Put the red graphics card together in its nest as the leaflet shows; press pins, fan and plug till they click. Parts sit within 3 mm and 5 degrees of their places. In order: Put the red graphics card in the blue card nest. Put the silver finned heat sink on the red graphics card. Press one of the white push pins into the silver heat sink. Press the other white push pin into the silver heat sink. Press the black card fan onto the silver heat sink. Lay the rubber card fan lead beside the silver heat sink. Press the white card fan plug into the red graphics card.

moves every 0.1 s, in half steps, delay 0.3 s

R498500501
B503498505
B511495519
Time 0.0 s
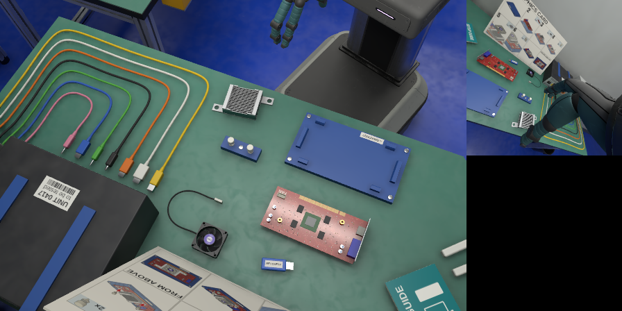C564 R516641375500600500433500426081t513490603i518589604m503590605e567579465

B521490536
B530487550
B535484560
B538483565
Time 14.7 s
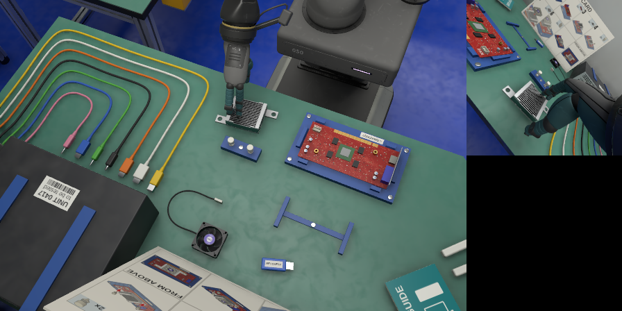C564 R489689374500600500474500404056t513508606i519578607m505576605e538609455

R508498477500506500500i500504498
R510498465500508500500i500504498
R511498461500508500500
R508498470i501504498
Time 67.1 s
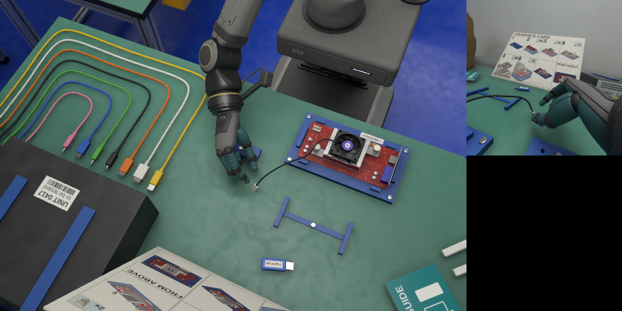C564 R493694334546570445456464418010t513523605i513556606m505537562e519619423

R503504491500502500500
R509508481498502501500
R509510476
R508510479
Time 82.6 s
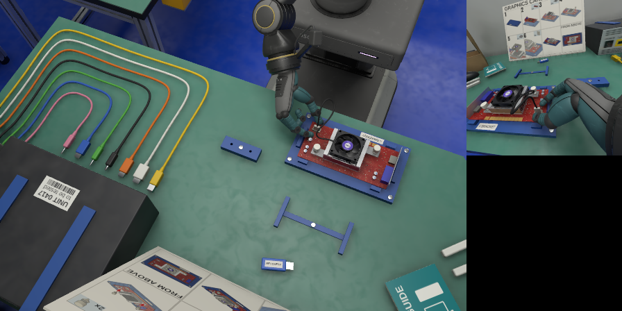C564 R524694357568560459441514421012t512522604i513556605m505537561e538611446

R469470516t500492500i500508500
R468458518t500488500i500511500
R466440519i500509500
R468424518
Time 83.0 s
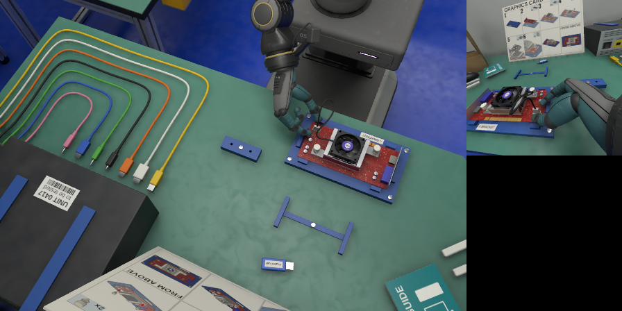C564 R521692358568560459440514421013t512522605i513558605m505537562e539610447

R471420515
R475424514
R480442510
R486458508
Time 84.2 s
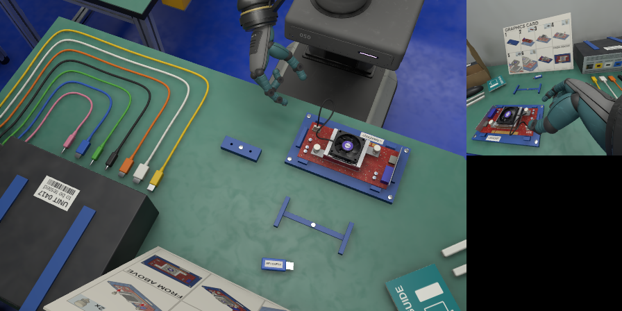C564 R513670364568560459441514421029t512511605i513568605m505537562e545609456

hold
hold
hold
hold
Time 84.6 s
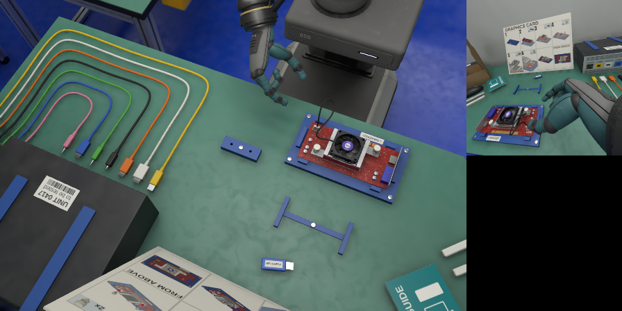C564 R513670364568560459441514421029t512511605i513568605m505537562e545609456

hold
hold
hold
hold
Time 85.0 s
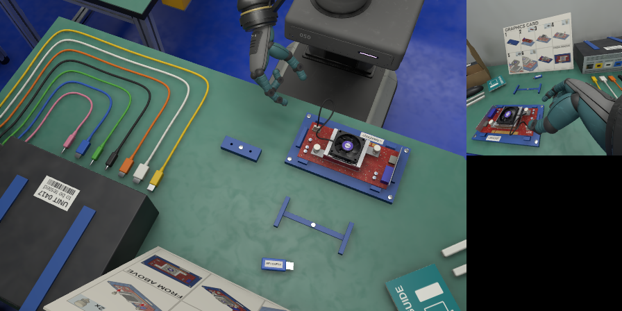C564 R513670364568560459441514421029t512511605i513568605m505537562e545609456

done
